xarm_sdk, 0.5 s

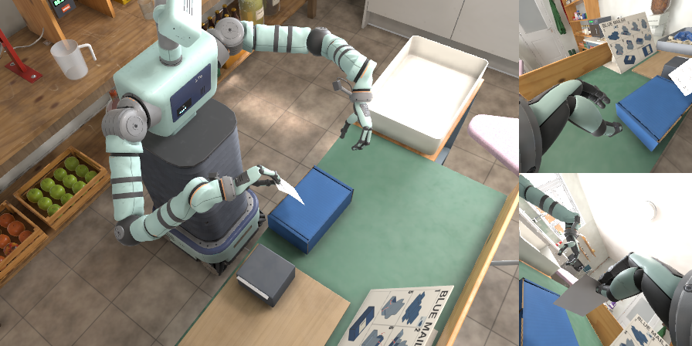R 541 -126 214, 54 59 -60, 34 51 79, 0, tips 12 34 103, 18 40 105, 3 44 104. L 624 127 182, -19 -54 -82, -96 29 3, 40, tips 13 -13 105, 18 -65 105, 3 -65 105. Base. Camera 946 -635 1175, -39 43 -82, 80 60 -6
right.set_servo_cartesian([540.6, -126.1, 214.5, 127.2, 4.2, 140.7])
right.set_gripper_position(0)
right.move_thumb(11.6, 33.8, 103.1)
right.move_index(17.8, 40.2, 104.5)
right.move_middle(3.1, 43.9, 104.4)
left.set_servo_cartesian([624.3, 127.3, 181.9, 177.9, -34.6, -105.9])
left.set_gripper_position(420)
left.move_thumb(12.8, -13.0, 104.6)
left.move_index(17.9, -65.4, 105.4)
left.move_middle(3.5, -65.5, 105.1)
base.move(0.0, 0.0, 0.0)

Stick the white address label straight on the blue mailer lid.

right.set_servo_cartesian([560.8, -96.8, 210.4, 121.6, 4.3, 119.8])
right.move_thumb(18.6, 48.8, 96.1)
right.move_index(15.9, 28.3, 99.3)
right.move_middle(4.1, 37.9, 100.4)
left.set_servo_cartesian([652.3, 100.1, 175.6, 177.7, -38.2, -103.7])
left.set_gripper_position(417)
left.move_thumb(12.9, -13.7, 104.6)
left.move_index(17.9, -66.0, 105.4)
left.move_middle(3.5, -65.0, 105.1)
base.move(0.1, 0.0, 0.0)
